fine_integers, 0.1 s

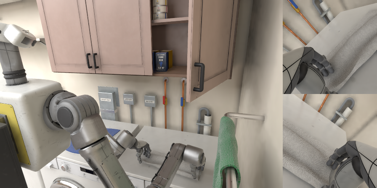R 475 -581 40, 7 -1 -100, 99 -13 7, 49, tips 13 20 135, 25 85 135, 7 85 135, -11 85 131. L 492 -276 35, 6 -1 -100, -95 31 -6, 46, tips 13 -19 134, 26 -80 136, 7 -82 135, -11 -83 132. Camera -328 -644 754, 87 38 -32, 39 -92 -5
47461,-58076,3958,23158,20368,686,4943,1348,1982,13450,2488,8543,13536,657,8548,13535,-1123,8476,13150,49182,-27594,3542,-18210,25041,-731,4635,1336,-1885,13407,2572,-8044,13580,668,-8235,13537,-1127,-8318,13222

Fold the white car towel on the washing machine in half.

46942,-58054,4070,23166,20371,682,5628,1239,1442,13383,2495,8713,13526,638,8791,13519,-1122,8733,13113,48649,-27579,3728,-18210,25049,-722,5613,1302,-1488,13412,2478,-8779,13486,678,-8700,13524,-1126,-8777,13082
